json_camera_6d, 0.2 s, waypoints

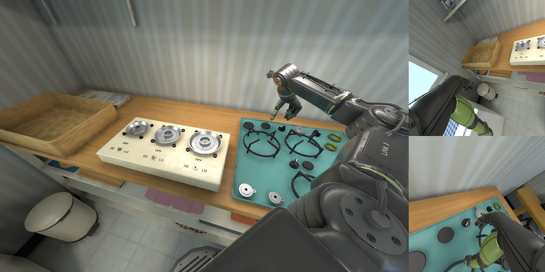R 370 -92 665, -12 75 65, 96 -7 26, 72, tips 14 3 124, 24 90 125, 6 90 125, -10 41 66, -22 39 59. L -479 80 14, 0 73 68, 52 58 -62, 96, tips 15 12 123, 21 -106 124, 4 -106 125, -13 -107 122, -28 -104 102. Base. Head -32 43. Camera 1358, 0 -73 -68
{"right": {"position": [0.370, -0.092, 0.665], "rotation": [-0.236, -0.660, 0.713, 0.964, -0.066, 0.258], "gripper": 0.072, "thumb": [0.014, 0.003, 0.124], "index": [0.024, 0.090, 0.125], "middle": [0.006, 0.090, 0.125], "ring": [-0.010, 0.041, 0.066], "little": [-0.022, 0.039, 0.059]}, "left": {"position": [-0.479, 0.080, 0.014], "rotation": [0.852, -0.357, 0.382, 0.523, 0.581, -0.624], "gripper": 0.096, "thumb": [0.015, 0.012, 0.123], "index": [0.021, -0.106, 0.124], "middle": [0.004, -0.106, 0.125], "ring": [-0.013, -0.107, 0.122], "little": [-0.028, -0.104, 0.102]}, "base": [0.000, 0.000, 0.000], "head": [-0.550, 0.750]}

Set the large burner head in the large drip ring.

{"right": {"position": [0.433, -0.086, 0.676], "rotation": [-0.131, -0.671, 0.730, 0.989, -0.040, 0.141], "gripper": 0.072, "thumb": [0.014, 0.003, 0.124], "index": [0.024, 0.090, 0.125], "middle": [0.006, 0.090, 0.125], "ring": [-0.010, 0.041, 0.066], "little": [-0.021, 0.039, 0.059]}, "left": {"position": [-0.479, 0.080, 0.014], "rotation": [0.852, -0.357, 0.382, 0.523, 0.581, -0.624], "gripper": 0.096, "thumb": [0.015, 0.012, 0.123], "index": [0.021, -0.106, 0.124], "middle": [0.004, -0.106, 0.125], "ring": [-0.013, -0.107, 0.122], "little": [-0.028, -0.104, 0.102]}, "base": [0.000, 0.000, 0.000], "head": [-0.550, 0.750]}
